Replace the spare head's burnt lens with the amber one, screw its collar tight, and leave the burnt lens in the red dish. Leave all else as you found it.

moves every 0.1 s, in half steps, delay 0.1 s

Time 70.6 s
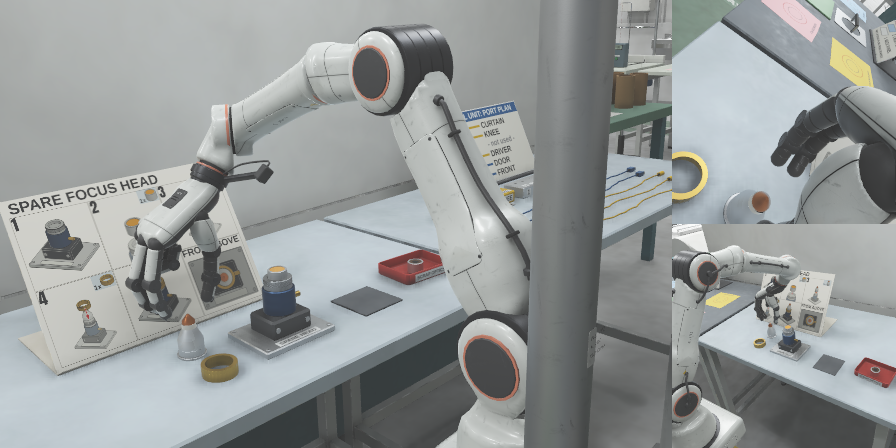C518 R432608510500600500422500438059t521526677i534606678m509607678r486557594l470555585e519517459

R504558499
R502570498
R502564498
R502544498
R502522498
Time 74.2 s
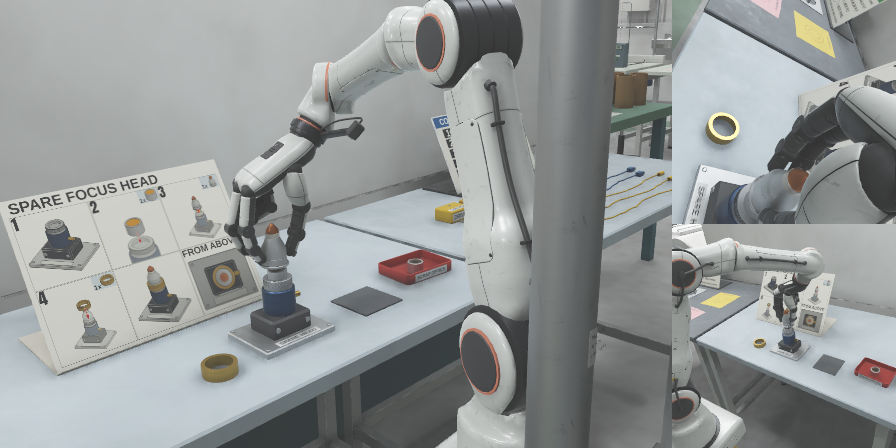C518 R469594526499600500408499460035t521538676i534595678m509595677r485560580l469559572e538509451

hold
hold
R504500499
R504502499500500498500
R504506499
R502510498
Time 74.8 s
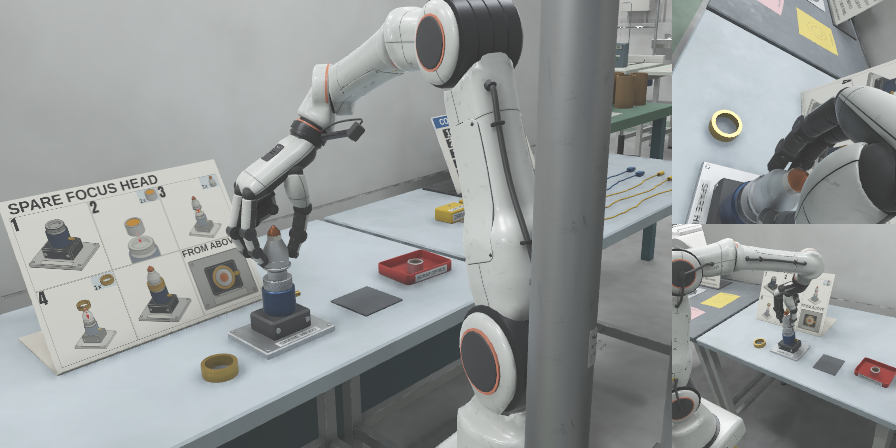C518 R470595526500600500408500460035t521538676i534595678m509595677r485560580l469559572e538509451

R502512498
R502512498
R500512498
R500510498
R502506498
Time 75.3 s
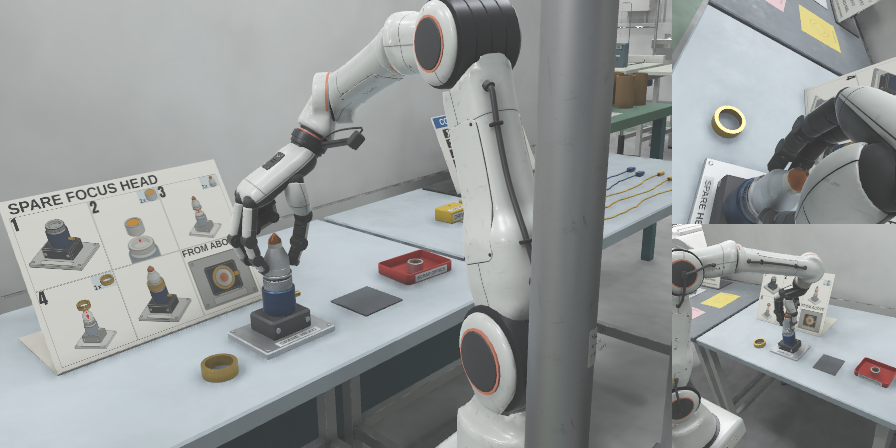C518 R470598526500600500408500460035t521538676i534595678m509595677r485560580l469559572e537509452

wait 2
R500498498
Rt501514497i499492498m500494498r500501499
R500498498500502500500t500505499i500497499m500498499
Rt500499500i500501500m500501500r500499500
Rt500499500m500501500r500499500
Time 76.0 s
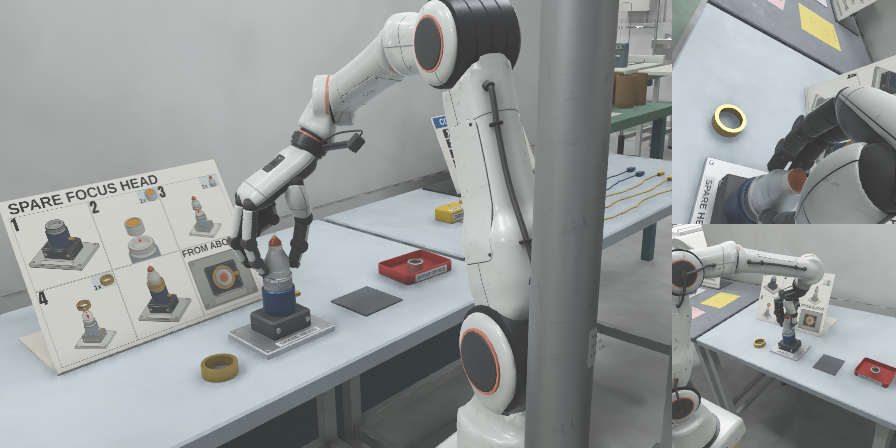C518 R470599526501600500408500461037t521537676i534595678m509595677r486561579l469559572e537509452

R502496498500498502500t500499500i500502500m500502500
R502484498t500498500i500503500m500502500
R502468500500500500500t500495500i500506500m500505500r500500501l500499501
R500448500t500490500i500510500m500510500r500499506l501498505
R500434498t500486500i500513500m500515500r500499505l500498504
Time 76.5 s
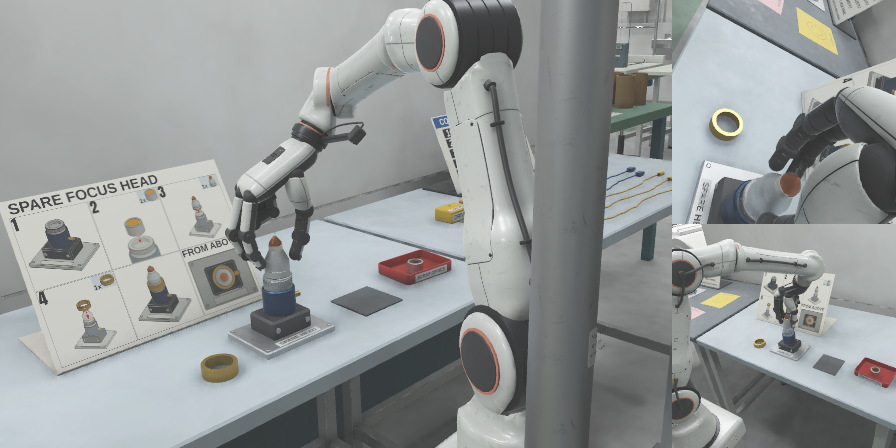C518 R470594526500600500408500460047t521533677i534601678m509600677r486559581l469559573e538509451

R494432488500496500500t500487500i500512500m500513500r500498509l501498507
R486442478500490500500l500500505
R475462464500480500500r500499506l500500504
R468482452500474500500r500500503l501500502
R459494444498468498500r500500503l501500502
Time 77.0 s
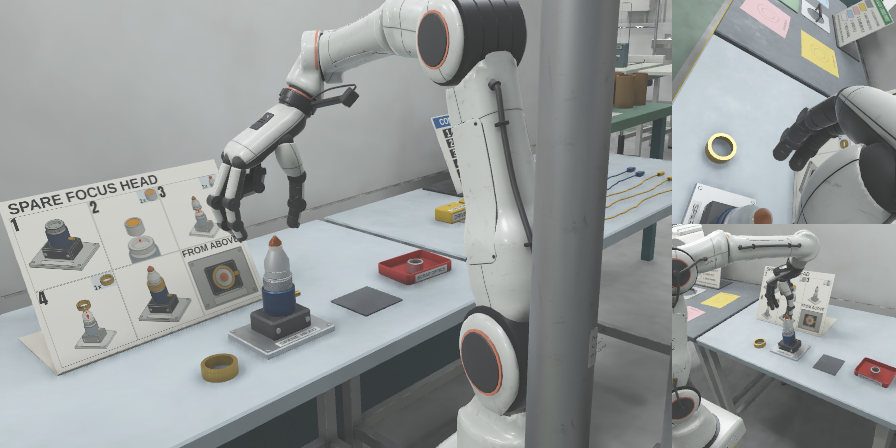C518 R466580520499600501413500451076t521518677i534615678m509615677r486557592l469557582e538508448

R455498437498466500500l501500502
R453502434498464500500l500499502
R456504433498464500500
R457516437498466500500
R458532439498468500500l501500500
